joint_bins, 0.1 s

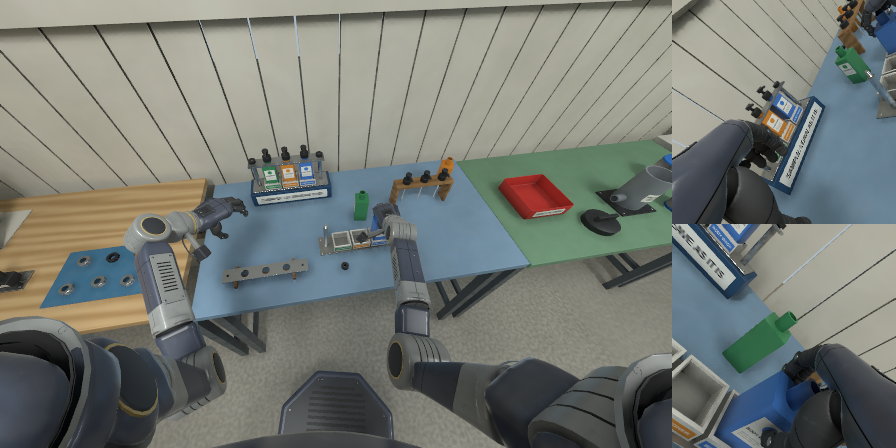R joints -29 27 34 60 -8 -29 -22, 648 -130 102, 30 -12 -94, 93 25 27, 48, tips 15 16 124, 24 79 125, 7 79 125, -10 43 56, -22 42 51. L joints 43 18 -11 91 49 -75 -65, 527 329 225, 34 -4 -94, -80 52 -31, 70, tips 15 -5 124, 21 -89 126, 4 -90 125, -12 -90 122, -28 -92 108. Torso joints 745. Base. Camera 108 5 798, 60 3 -80, 5 -100 0

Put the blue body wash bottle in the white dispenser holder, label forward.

128 128 128 128 128 128 128 89 128 128 128 128 128 128 128 128 128 128 128 128 128 128 128 128 128 128 128 128 128 128 185 128 128 128 128 128 128 128 128 128 128 128 128 128 128 128 128 128 128 128
